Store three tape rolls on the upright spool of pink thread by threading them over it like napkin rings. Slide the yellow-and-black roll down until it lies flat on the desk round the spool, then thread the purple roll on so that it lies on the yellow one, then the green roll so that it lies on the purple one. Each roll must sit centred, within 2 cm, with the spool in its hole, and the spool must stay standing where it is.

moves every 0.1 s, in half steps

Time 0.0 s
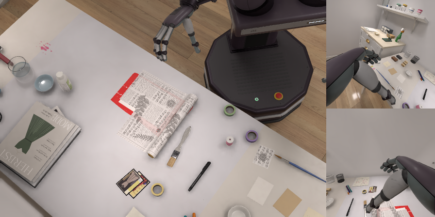C564 R496772428504568427418460458114t515476637i521609641m504609641r487610636l472611618e541708558 L624801401431558457448501585114t515524637i521391641m504391641r487390636l472389618e667709511

R502498501 L502498501
Rm500498500
R500498503i498500500m500476498r500488501l500497502
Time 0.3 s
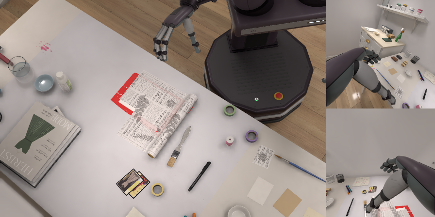C564 R496772428504568427418460458114t515476637i521609641m504607641r487609636l472611618e541708558 L624801401431558457448501585114t515524637i521391641m504391641r487390636l472389618e667709511

Ri496500500m501444479r501451491l498472508
Ri495500500m502436453r502430464l501433494
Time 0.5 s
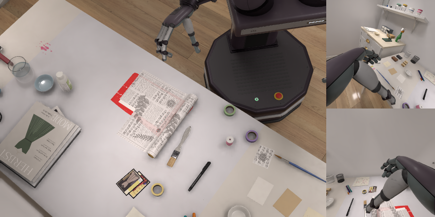C564 R496772428504568427418460458103t515476637i519609641m504577635r488587636l471601623e541708558 L624801401431558457447501585114t515524637i521391641m504391641r487390636l472389618e667709511

Ri496500500m502459448r503444438l505427459
Rm502485466r502475454l506460441
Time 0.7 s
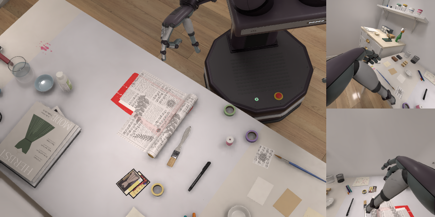C564 R495772429504568427418460458083t515475637i515609641m506537588r490533584l475531593e541708558 L624801401431558457447501585114t515524637i521391641m504391641r487390636l472389618e667709511

Rl504491459
Rm500499495r501500492l502502483
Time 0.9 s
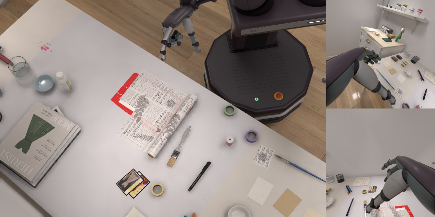C564 R495772429504568427418460458082t515475637i515609641m507535582r491531576l477531567e541708558 L624801401431558457447501585114t515524637i521391641m504391641r487390636l472389618e667709511

Rt500501500i500499500r500501494l501501494
R497508490501500498500t500511502i500488500m500500499
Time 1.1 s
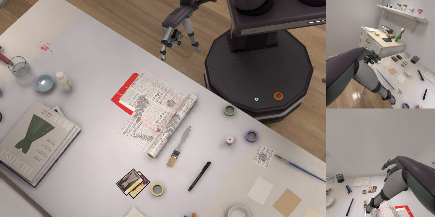C564 R495772428504568427418460458081t515476637i515608641m506535580r491532571l478532563e541708558 L624801401431558457447501585114t515524637i521391641m504391641r487390636l472389618e667709511

R491524475505500497500t500514502i500488500
R482544452508498496500t500515502i500489500
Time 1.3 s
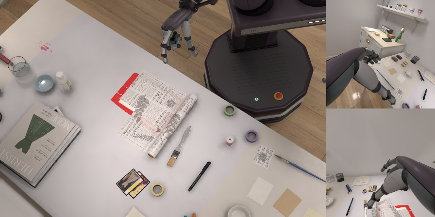C564 R494774426505570428418462458065t515486639i515598641m507535580r491532571l478532563e539707555 L624801401431558457447501585114t515524637i521391641m504391641r487390636l472389618e667709511

R475562435512498494500i500488500
R469576420512496494500i500488500 L499500502
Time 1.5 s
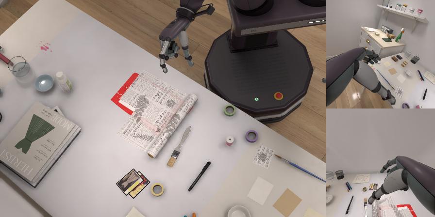C564 R492781420507572431418465455053t515494643i515590641m507535580r491532571l478532563e534707548 L624801401431558457447501585114t515524637i521391641m504391641r487390636l472389618e667709511

R466584411513498493500i500495500
R464588407513498493500t500505498i500496500
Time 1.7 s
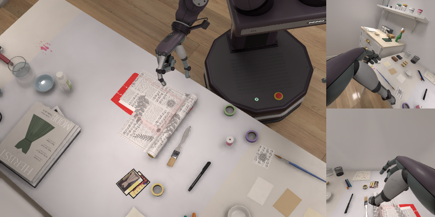C564 R489788412509575434417469453052t515494640i515586641m507535580r491532571l478532563e528706536 L624801401431558457447501585114t515524637i521391641m504391641r487390636l472389618e667709511

R463590405512498492500t500501500i500494500r500500499
R463592405510496490500t500514501i501480497m500500497r500501497l500500497
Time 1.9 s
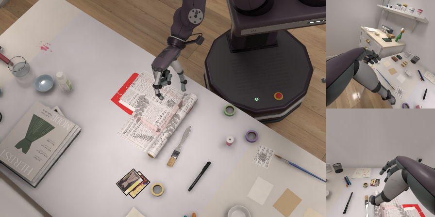C564 R486797403512577438417473451046t515497640i515581641m507535580r491532570l478532563e524708524 L624801401431558457447501585114t515524637i521391641m504391641r487390636l472389618e667709511

R462592406509496489500t500503500i500496500m500499500r500500499l500500499
R464590407509496489500t501517499i501489498m500500498r500500498l500500498
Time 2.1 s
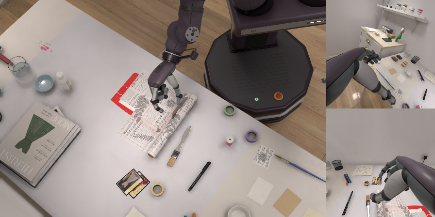C564 R483805395516579440417478449036t515503641i515574640m507535579r491532569l478532561e521711511 L624801401431558457447501585114t515524637i521391641m504391641r487390636l472389618e667709511

R464590407509496489500t500497499i500511501m500500502r500499502l500500502
R462590406507496488500
